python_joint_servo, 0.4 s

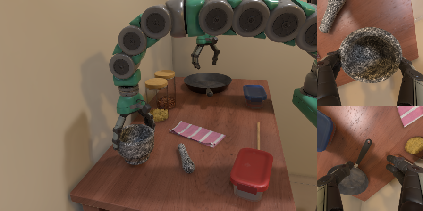R joints 12 6 1 25 -3 21 -41, 533 -324 221, 0 0 -100, 87 49 0, 75, tips 0 -47 146, 12 45 146, -12 45 147. L joints -22 21 11 7 -10 29 -128, 785 141 116, 0 0 -100, 64 76 0, 120, tips 0 71 146, 12 -66 146, -12 -66 146. Camera 607 798 520, 13 -90 -41, -99 -11 -6
right.servo_j([0.204, 0.104, 0.021, 0.432, -0.048, 0.366, -0.712])
right.gripper.move(0.075)
right.move_thumb(0.000, -0.047, 0.146)
right.move_index(0.012, 0.045, 0.146)
right.move_middle(-0.012, 0.045, 0.147)
left.servo_j([-0.381, 0.368, 0.194, 0.125, -0.168, 0.502, -2.230])
left.gripper.move(0.120)
left.move_thumb(0.000, 0.071, 0.146)
left.move_index(0.012, -0.066, 0.146)
left.move_middle(-0.012, -0.066, 0.146)

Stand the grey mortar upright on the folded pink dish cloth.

right.move_thumb(0.000, -0.046, 0.146)
right.move_middle(-0.012, 0.046, 0.147)
left.servo_j([-0.478, 0.394, 0.170, 0.080, -0.123, 0.539, -2.117])
left.gripper.move(0.105)
left.move_thumb(0.000, 0.023, 0.150)
left.move_index(0.012, -0.025, 0.147)
left.move_middle(-0.012, -0.028, 0.148)
